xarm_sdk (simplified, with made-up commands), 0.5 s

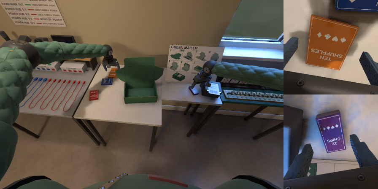R 791 -434 63, 13 3 -99, -24 97 0, 66. L 993 256 62, 14 -1 -99, 13 99 0, 110. Base. Head 0 50. Camera 143 -3 752, 64 0 -77, 0 -100 0
right.set_servo_cartesian([791.4, -433.7, 62.9, 180.0, 7.9, -166.2])
right.set_gripper_position(512)
left.set_servo_cartesian([993.1, 256.1, 61.6, 179.8, 7.9, 172.5])
left.set_gripper_position(849)
base.move(0.0, 0.0, 0.0)
head.move(-0.1, 49.9)

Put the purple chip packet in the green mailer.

right.set_servo_cartesian([796.1, -428.9, 26.3, 180.0, 8.0, -166.2])
left.set_servo_cartesian([1019.8, 252.4, 25.1, 180.2, 7.9, 172.1])
base.move(-0.1, 0.0, 0.0)
